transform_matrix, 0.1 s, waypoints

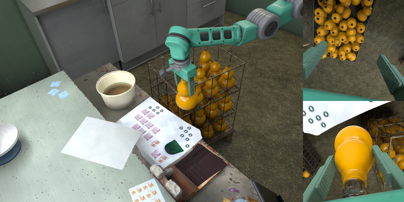R 460 -339 862, -10 0 -99, -3 -100 1, 71. L 349 454 898, 0 0 -100, 0 -100 0, 104. Base. Camera 977 245 1536, -37 -63 -68, -80 59 -11
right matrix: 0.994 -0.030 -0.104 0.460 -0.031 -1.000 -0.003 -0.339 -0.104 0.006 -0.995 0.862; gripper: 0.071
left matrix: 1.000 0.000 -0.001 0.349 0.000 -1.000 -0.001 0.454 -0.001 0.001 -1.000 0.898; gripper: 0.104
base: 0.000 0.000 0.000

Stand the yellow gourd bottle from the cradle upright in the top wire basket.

right matrix: 0.993 -0.018 -0.113 0.435 -0.020 -1.000 -0.009 -0.389 -0.112 0.011 -0.994 0.858; gripper: 0.062
left matrix: 1.000 0.000 0.000 0.350 0.000 -1.000 0.000 0.454 0.000 0.000 -1.000 0.899
base: 0.000 -0.001 0.000
